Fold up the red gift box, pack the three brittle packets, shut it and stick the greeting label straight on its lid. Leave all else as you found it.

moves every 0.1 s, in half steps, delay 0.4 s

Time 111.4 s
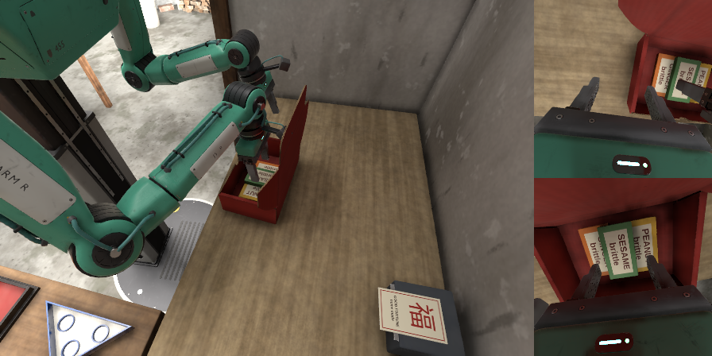C551 R490634367512599496467500406073e428599297 L500629408532594488467499406073e400607446

R461476405498480500500e462462401
R473470433496462497500e485454409
R487466454497446493500
R493466465497436493500
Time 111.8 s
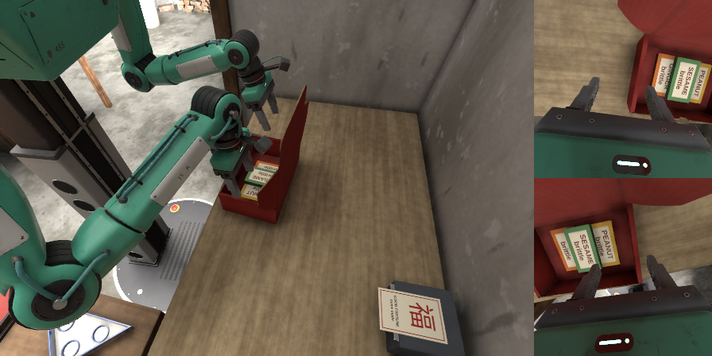C551 R479628344514599496468501405080e415596276 L500629408532594488467499406073e400607446

R494464471497434493500
R498460473497434493500
R501460476497434493500
R509458479495434491500
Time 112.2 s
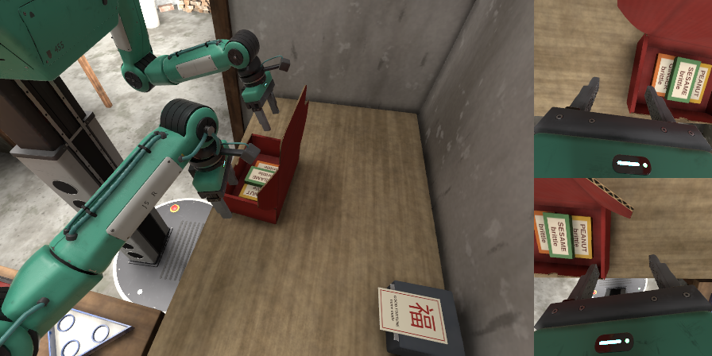C551 R476622332518598500505499400080e413586257 L500629408532594488467499406073e400607446

R527448484492440485500
R546436491491448478500
R563436499490462474500
R570442508490476472500
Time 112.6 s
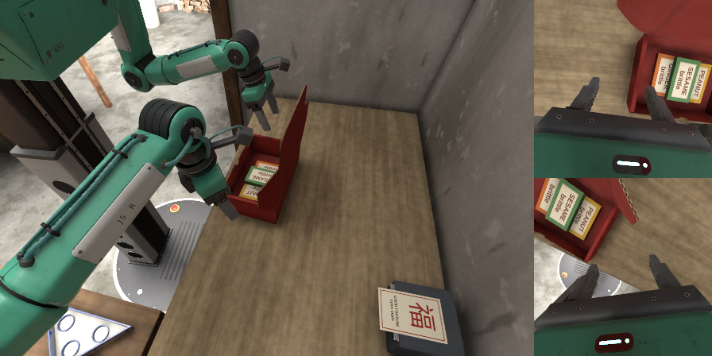C551 R476613326522597507552495415080e415573245 L500629408532594488467499406073e400607445

R545466511492488483500
R515486506
hold
hold
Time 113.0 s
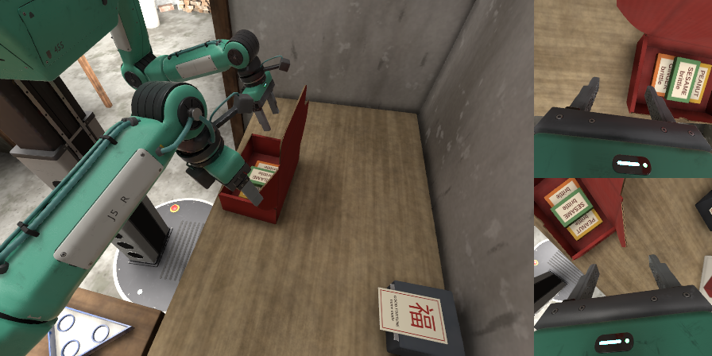C551 R489600325537593509572478434080e423567242 L500629408532594488467499405073e400607445

hold
hold
hold
R497500504
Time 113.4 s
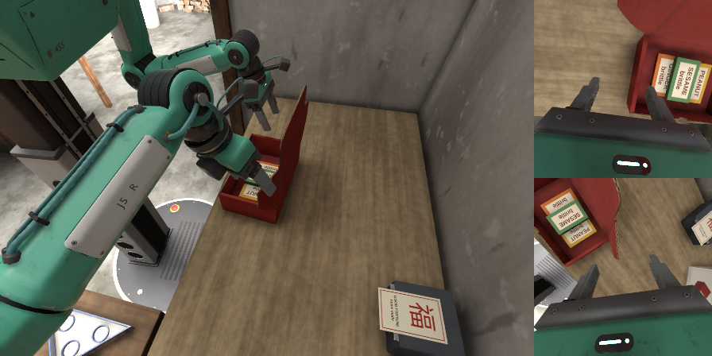C551 R491599326539592508573475436080e425567243 L500629408532594488467499406073e400607446

hold
hold
hold
L512478514506522501507
L524458528510544503500
